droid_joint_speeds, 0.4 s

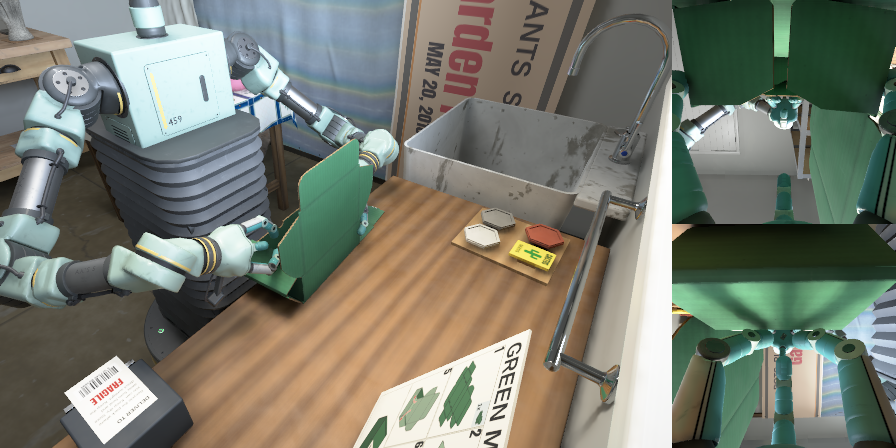R joints 45 46 -41 98 -90 83 36, 478 -121 883, -4 88 -46, -88 19 44, 24, tips 0 -21 146, 16 9 145, -18 10 145. L joints 31 38 -31 100 -89 76 38, 470 76 864, 3 -97 -26, 84 16 -51, 142, tips 0 93 140, 81 -49 139, -78 -45 142. Torso joints 283. Base. Camera 931 -494 1362, -49 63 -60, 79 61 0

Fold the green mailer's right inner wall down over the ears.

[-0.08, -0.04, -0.03, -0.10, 0.03, -0.04, -0.16, 0.78, 0.000, 0.002, -0.002, 0.000, 0.000, 0.000, 0.000, 0.000, 0.000, 0.00, 0.00, 0.00, 0.00, 0.00, 0.00, 0.00, 0.00, 0.000, 0.000, 0.000, 0.000, 0.000, 0.000, 0.000, 0.000, 0.000, 0.000, 0.000, 0.000, 0.000]
